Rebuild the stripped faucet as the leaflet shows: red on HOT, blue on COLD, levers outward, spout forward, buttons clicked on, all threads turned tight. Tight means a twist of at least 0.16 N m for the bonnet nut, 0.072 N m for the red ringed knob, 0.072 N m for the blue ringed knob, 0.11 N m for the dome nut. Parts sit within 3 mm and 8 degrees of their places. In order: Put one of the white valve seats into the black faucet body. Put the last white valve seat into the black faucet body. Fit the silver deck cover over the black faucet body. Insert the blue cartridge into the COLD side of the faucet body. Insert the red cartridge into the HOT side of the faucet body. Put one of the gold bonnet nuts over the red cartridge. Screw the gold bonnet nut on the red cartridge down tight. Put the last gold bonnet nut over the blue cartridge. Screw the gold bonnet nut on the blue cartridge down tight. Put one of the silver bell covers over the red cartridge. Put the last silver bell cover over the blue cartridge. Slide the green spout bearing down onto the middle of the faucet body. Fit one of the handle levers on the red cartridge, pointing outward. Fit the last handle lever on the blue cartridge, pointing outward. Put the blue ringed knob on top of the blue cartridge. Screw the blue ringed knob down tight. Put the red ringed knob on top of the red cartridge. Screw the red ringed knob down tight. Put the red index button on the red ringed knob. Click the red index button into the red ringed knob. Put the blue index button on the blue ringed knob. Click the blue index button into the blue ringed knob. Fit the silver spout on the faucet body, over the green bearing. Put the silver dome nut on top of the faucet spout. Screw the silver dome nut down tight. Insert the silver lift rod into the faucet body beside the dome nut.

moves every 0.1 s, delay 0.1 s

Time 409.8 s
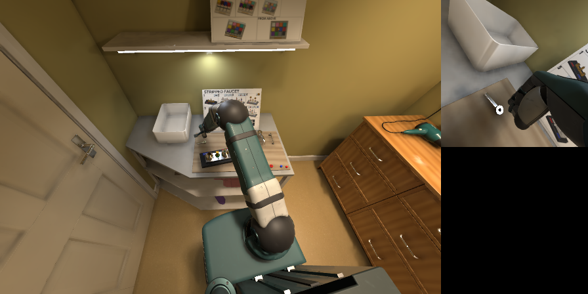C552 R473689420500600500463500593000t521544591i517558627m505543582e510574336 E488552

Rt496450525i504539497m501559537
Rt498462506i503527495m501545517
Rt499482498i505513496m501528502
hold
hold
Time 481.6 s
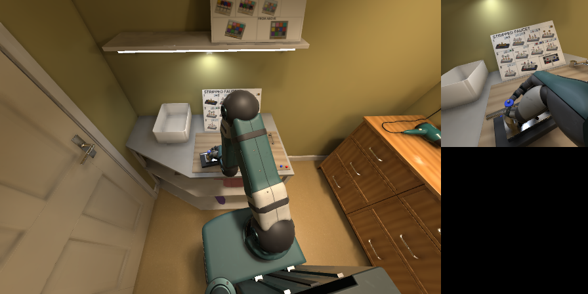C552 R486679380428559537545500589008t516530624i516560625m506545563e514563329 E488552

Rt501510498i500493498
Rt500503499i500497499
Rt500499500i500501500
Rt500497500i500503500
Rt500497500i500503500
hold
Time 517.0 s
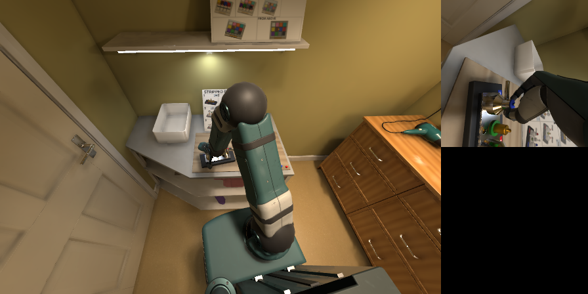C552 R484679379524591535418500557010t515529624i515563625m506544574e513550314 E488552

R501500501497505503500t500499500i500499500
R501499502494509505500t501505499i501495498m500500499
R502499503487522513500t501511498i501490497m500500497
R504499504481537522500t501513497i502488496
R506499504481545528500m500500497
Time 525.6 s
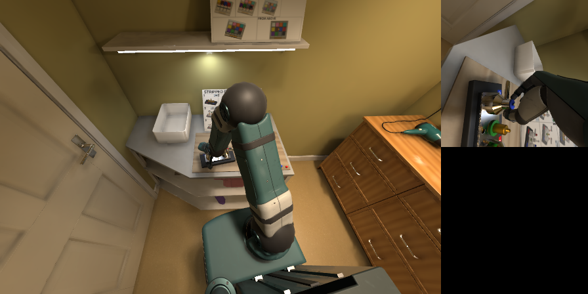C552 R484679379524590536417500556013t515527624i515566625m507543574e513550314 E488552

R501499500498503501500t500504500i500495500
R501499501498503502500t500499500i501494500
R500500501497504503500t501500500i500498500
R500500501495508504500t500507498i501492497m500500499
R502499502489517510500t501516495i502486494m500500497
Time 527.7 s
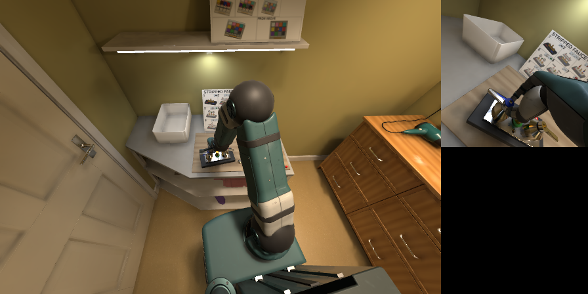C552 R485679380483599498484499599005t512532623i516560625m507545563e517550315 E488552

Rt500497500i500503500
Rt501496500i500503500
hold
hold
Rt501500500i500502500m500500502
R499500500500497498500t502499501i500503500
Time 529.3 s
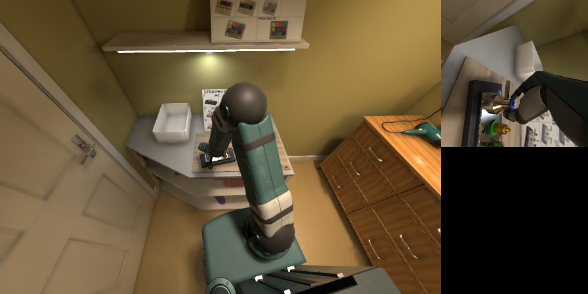C552 R484679379524590537417500555014t515527624i516567625m506543574e513550314 E488552

R500490500t500497500i499503500
R500481500499501501500
R497483500497505504500
R494491500494509507500i500501500
R492497501492511508500
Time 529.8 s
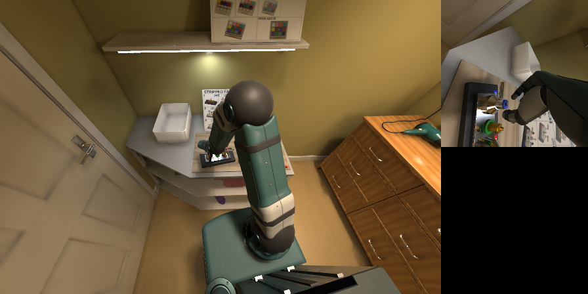C552 R483673379522592533419498559018t515524624i515569625m506543574e515546310 E488552

R492500500492512509500
R492501500492513509500
R492502500491513509500
R491502500492513509500
R492501500492513509500
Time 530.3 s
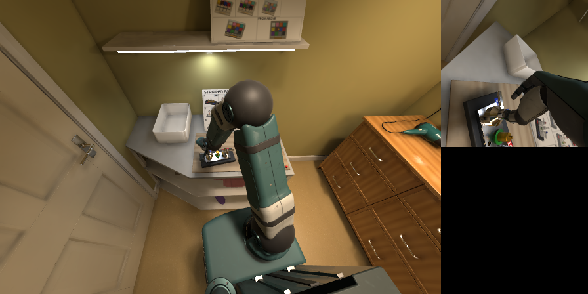C552 R479673378513598516433497574018t515524624i515570625m506543574e514547310 E488552

R492501499492512508500
R493501499493511507500
R494502499495509506500
R496501500497506504500
R498500500498503502500
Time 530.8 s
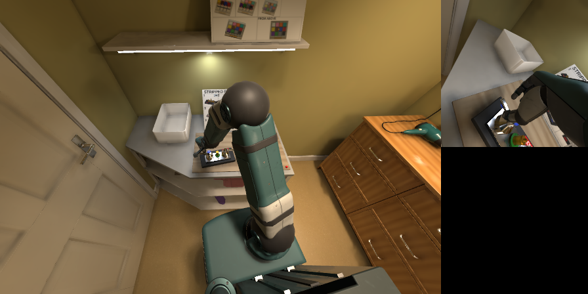C552 R475674378502600502451499587018t515524624i515570625m506543574e513548311 E488552

hold
hold
hold
hold
R499507503
R499514506
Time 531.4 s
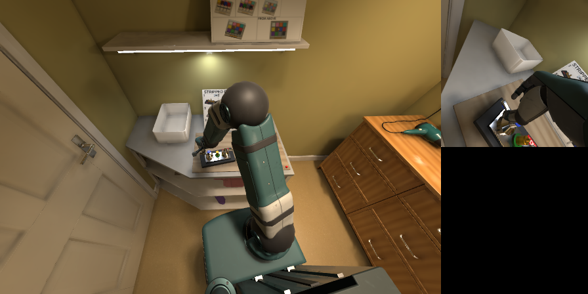C552 R474674378500600501453500588018t515524624i515570625m506543574e513548311 E488552

R499517504
R500516500
R501510495
R502504492
R502500491
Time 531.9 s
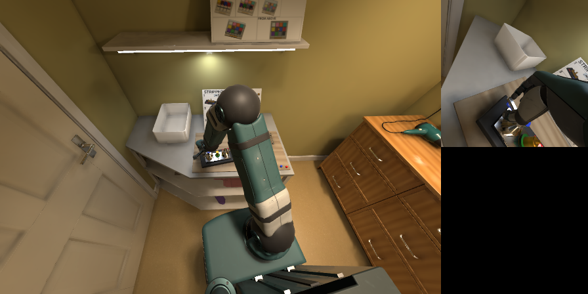C552 R474682378500600500453500588018t515524624i515570625m506543574e511552316 E488552

R503499490500499500500
R502500491
R502500491i500495500
Ri501493499
Ri501491499
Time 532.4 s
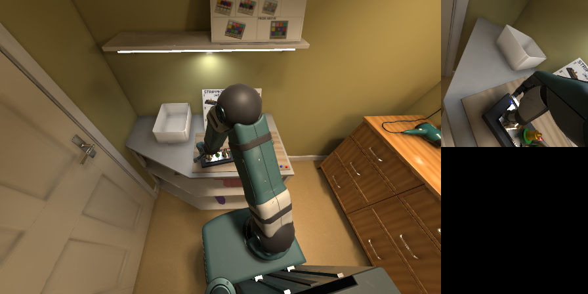C552 R475681374500600501452499588021t515524624i514577626m506543574e511551314 E488552

Ri502489498
Ri501488498
R501500498i502488498
R500495502i501488498
R499489506i502487498
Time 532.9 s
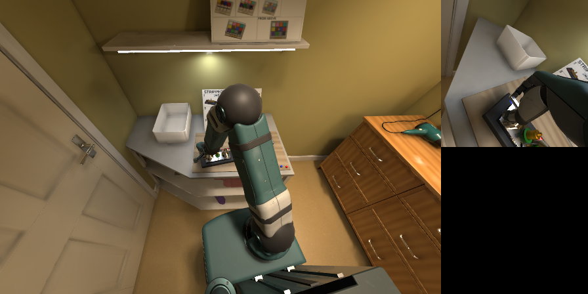C552 R475681374500600501452499588020t515524624i515574626m506543574e511551314 E488552

R499484506
R499484504
R500490502i499503501
R500496501i499507501
Ri499507501
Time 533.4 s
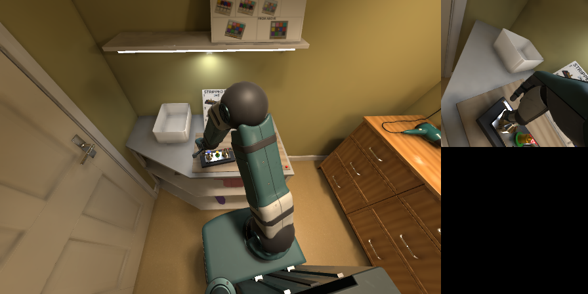C552 R474675376500600501453499588015t515524624i516564624m506543574e513548311 E488552

hold
hold
R503499501501498498500t501502500
R505499502503495497500t501507499i500496499
R508498503504493495500t500501500i499499500
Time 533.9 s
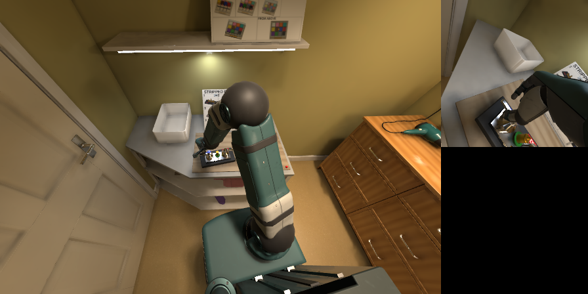C552 R475675376502600502451499587017t515525624i515569625m506543574e513548311 E488552

R510498503505491493500t500506499i500495499
R511497503506489492500t500499500i500502500
R511497504506489492500t500498501i500501501
R512497504506490492500t500496501
R511499503506490492500
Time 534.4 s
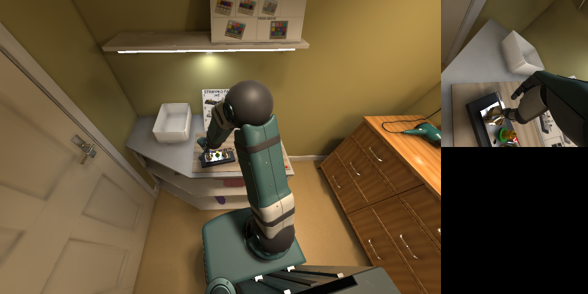C552 R480673379513598513436499577014t515527624i515568625m506543574e515547310 E488552

R509504502505492494500
R506510501503495496500
R503513501501498498500
R502513501500499499500
R501508500
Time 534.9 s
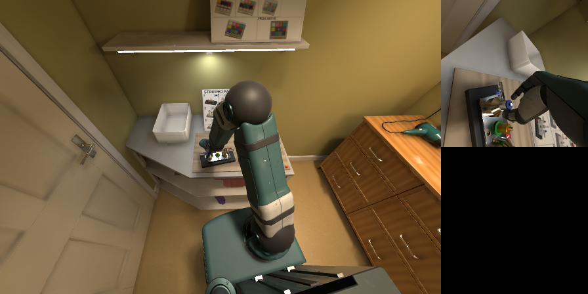C552 R484677380520596520428500570016t515525625i515569626m506543574e515548312 E488552

R500503500
hold
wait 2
R500500500500501501500t500507500i500494500
R501500500499502501500
R501500500498503502500t500506500i500493500
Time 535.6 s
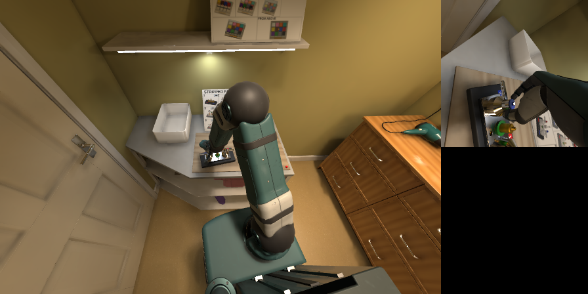C552 R484679380519596520429500570014t515526625i515567626m506543574e514549314 E488552

R500499501498503502500t500501500i501493500
R500499501499503502500t500504499i500496499
R500500501499503502500t501511497i501491497m500500499
R501500500497505502500t501518494i502486494m500500497
R501499501496509505500t502520493i503483493
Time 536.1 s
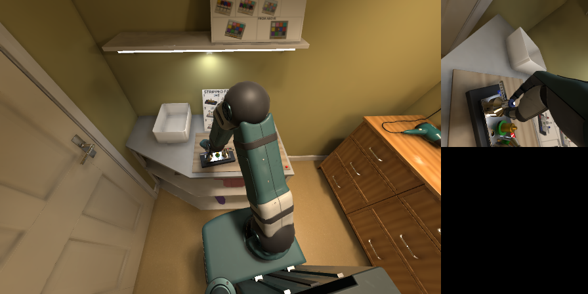C552 R484679380517597516433500574007t515531625i515561626m506543573e515549314 E488552

R502499502492520512500t503520493i503482493m500500497
R503499503489532520500t503521493i503481493m500500497
R505499502489538525500t505521493m500500497
R506500501492537525500m500500497
R504500501496524516500t509521493m500500497
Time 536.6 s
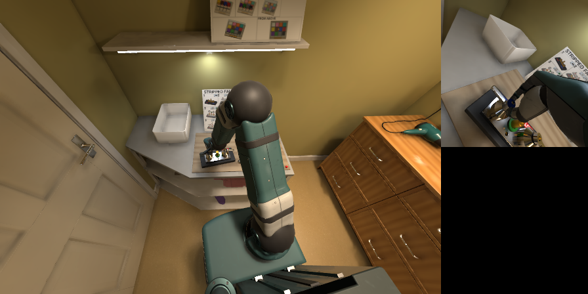C552 R484679380489599498476499597005t510532624i516560625m506544569e517550315 E488552

R502500500498509506500
Rt509520493m500500497
hold
Rt507515496i502487496
Rt503505499i501495499m500500501
Rt500499500i500501500
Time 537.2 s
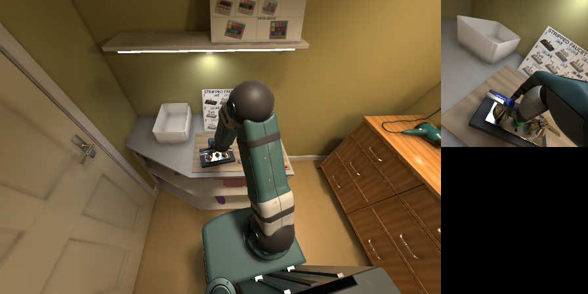C552 R485679380479598498490500600005t511532624i516561626m506544565e517550316 E488552

Rt500497500i500503500
Rt500495500i500505500m500500501
Rt503493500i500508500m500501503
Rt504494500i500506500m500501504
Rt504497500m500500504
Rm500501503
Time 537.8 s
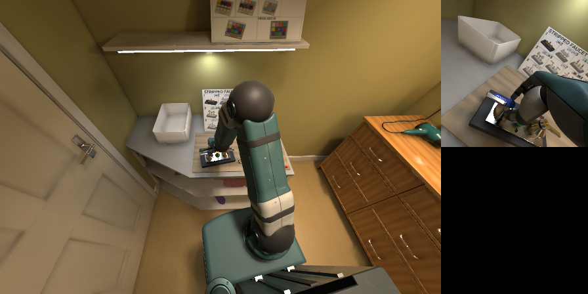C552 R485679380479598498490500599018t513524624i516569625m506544569e517550316 E488552

Rm500500502
Rm500500502
Rm500500502
hold
Rm500500502
hold
R500498500m500499501
R499490500
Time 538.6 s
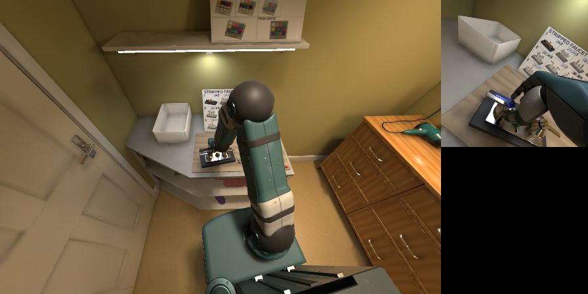C552 R485679380479598498490500599018t515524624i516570625m507544574e517549315 E488552

R498483500501499499500
R494486499501494497500
R489495498502490494500
R486500499502488493500
R485501498502487493500
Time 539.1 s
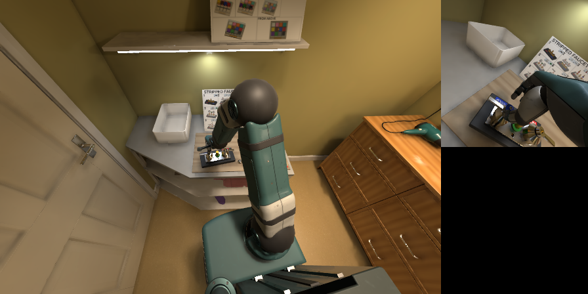C552 R481674380486599498477499597018t515524624i516570625m507544574e517547312 E488552

R485501497502487493500
R485502497502487493500
R486504497502488494500
R487506497502489494500
R491511498501492496500
